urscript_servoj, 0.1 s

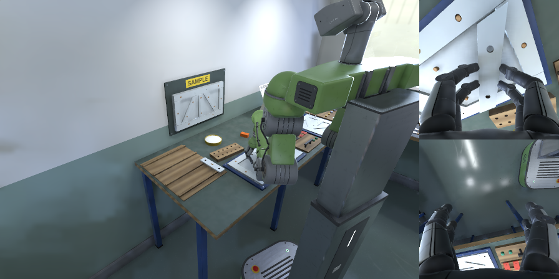R joints 80 -19 88 45 117 151 -53, 149 -602 129, 0 0 -100, 0 100 0, 126, tips 18 -74 147, 18 74 147, -18 74 147, -18 -74 147. L joints -31 -24 64 75 115 153 39, 389 16 58, 0 1 -100, 30 95 1, 33, tips 18 24 146, 18 -24 146, -18 -25 146, -18 24 146. Torso joints 688. Base. Camera -414 728 809, 76 -40 -51, -47 -88 0
servoj([1.4012, -0.3310, 1.5419, 0.7783, 2.0442, 2.6383, -0.9268]) # right
rq_move(0) # right
set_thumb([0.018, -0.074, 0.147]) # right
set_index([0.018, 0.074, 0.147]) # right
set_middle([-0.018, 0.074, 0.147]) # right
set_ring([-0.018, -0.074, 0.147]) # right
servoj([-0.5361, -0.4272, 1.1237, 1.3016, 2.0089, 2.6696, 0.6750]) # left
rq_move(189) # left
set_thumb([0.018, 0.024, 0.146]) # left
set_index([0.018, -0.024, 0.146]) # left
set_middle([-0.018, -0.025, 0.146]) # left
set_ring([-0.018, 0.024, 0.146]) # left
set_torso([0.688])
set_base([0.000, 0.000, 0.0000])

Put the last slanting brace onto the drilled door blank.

servoj([1.4014, -0.3324, 1.5431, 0.7787, 2.0442, 2.6390, -0.9273]) # right
servoj([-0.5631, -0.3868, 1.0204, 1.3448, 2.0684, 2.6158, 0.7504]) # left
rq_move(219) # left
set_thumb([0.018, 0.007, 0.140]) # left
set_index([0.018, 0.002, 0.137]) # left
set_middle([-0.018, 0.001, 0.136]) # left
set_ring([-0.018, -0.003, 0.136]) # left
set_base([0.000, 0.000, -0.0004])
